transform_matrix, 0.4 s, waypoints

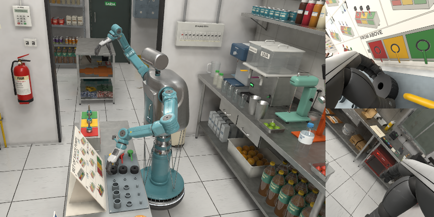R 403 -408 487, 0 0 -100, 100 0 0, 96, tips 15 -12 123, 21 106 124, 4 106 125. L 494 458 19, 0 -1 -100, -72 -69 1, 46, tips 15 -15 124, 24 -76 126, 7 -77 125. Base. Camera 731 1739 1039, -34 -84 -42, -94 34 8
right matrix: 0.001 1.000 -0.003 0.403 1.000 -0.001 -0.001 -0.408 -0.001 -0.003 -1.000 0.487; gripper: 0.096; thumb: 0.015 -0.012 0.123; index: 0.021 0.106 0.124; middle: 0.004 0.106 0.125
left matrix: 0.694 -0.720 0.000 0.494 -0.720 -0.694 -0.007 0.458 0.005 0.005 -1.000 0.019; gripper: 0.046; thumb: 0.015 -0.015 0.124; index: 0.024 -0.076 0.126; middle: 0.007 -0.077 0.125
base: 0.000 0.000 0.000

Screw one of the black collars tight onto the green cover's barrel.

left matrix: 0.691 -0.723 0.000 0.494 -0.723 -0.691 -0.007 0.457 0.005 0.005 -1.000 0.034; gripper: 0.027; thumb: 0.017 -0.041 0.119; index: 0.023 -0.064 0.124; middle: 0.006 -0.064 0.122
